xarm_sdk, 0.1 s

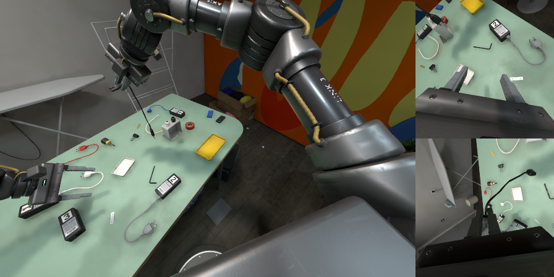R 654 105 405, 42 56 -71, -47 -54 -70, 13. L 475 296 161, 23 -64 -73, -89 17 -42, 74. Base. Head -19 46. Camera 127 -25 613, 66 -22 -72, -32 -95 0
right.set_servo_cartesian([653.8, 105.0, 404.8, -135.5, 2.2, -39.2])
right.set_gripper_position(103)
left.set_servo_cartesian([475.3, 295.8, 161.5, -150.1, -32.3, -117.7])
left.set_gripper_position(569)
base.move(0.0, 0.0, 0.0)
head.move(-18.7, 45.9)

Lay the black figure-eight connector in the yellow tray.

right.set_servo_cartesian([656.4, 80.3, 370.4, -140.6, -3.6, -34.3])
right.set_gripper_position(56)
left.set_servo_cartesian([475.4, 295.7, 161.5, -150.1, -32.3, -117.7])
